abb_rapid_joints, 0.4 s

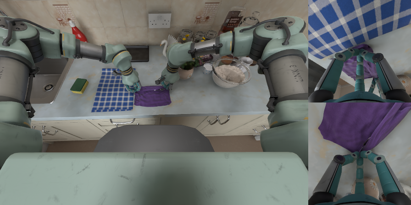R joints 94 22 -116 96 108 -71 84, 513 -79 947, 6 6 -100, 98 17 7, 1, tips 0 -7 146, 8 5 147, -7 5 147. L joints 95 27 -121 99 -105 62 63, 501 108 938, 3 -14 -99, 99 17 1, 0, tips 0 5 148, 7 -4 147, -6 -2 149. Torso joints 468. Base. Head 0 60. Camera 94 0 1486, 50 0 -87, 0 -100 0
T_ROB_R: MoveAbsJ [93.7,21.7,-116.3,95.7,107.8,-70.9,84.0], vmax, fine, tool0;
T_ROB_R: g_MoveTo 0.6;
T_ROB_R: Set_thumb [0.0,-6.7,146.4];
T_ROB_R: Set_index [8.0,4.9,147.3];
T_ROB_R: Set_middle [-7.1,5.2,147.1];
T_ROB_L: MoveAbsJ [95.2,27.1,-120.7,98.8,-105.5,62.3,62.6], vmax, fine, tool0;
T_ROB_L: g_MoveTo 0.0;
T_ROB_L: Set_thumb [0.0,5.4,147.7];
T_ROB_L: Set_index [6.8,-4.3,146.7];
T_ROB_L: Set_middle [-6.3,-2.0,148.5];
Set_torso [467.6];
Set_base [0.0,0.0,0.0];
Set_head [-0.1,59.9];

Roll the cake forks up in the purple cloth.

T_ROB_R: MoveAbsJ [93.5,21.7,-116.4,96.0,107.3,-70.7,84.4], vmax, fine, tool0;
T_ROB_R: g_MoveTo 50.2;
T_ROB_R: Set_thumb [0.0,26.0,120.1];
T_ROB_R: Set_index [-31.5,-18.4,104.7];
T_ROB_R: Set_middle [32.0,-18.0,105.5];
T_ROB_L: MoveAbsJ [95.1,27.0,-120.8,98.9,-105.7,62.3,62.8], vmax, fine, tool0;
T_ROB_L: g_MoveTo 56.6;
T_ROB_L: Set_thumb [0.0,-29.7,119.6];
T_ROB_L: Set_index [-32.5,19.4,105.8];
T_ROB_L: Set_middle [35.8,21.0,102.5];
Set_base [-0.1,0.0,0.0];
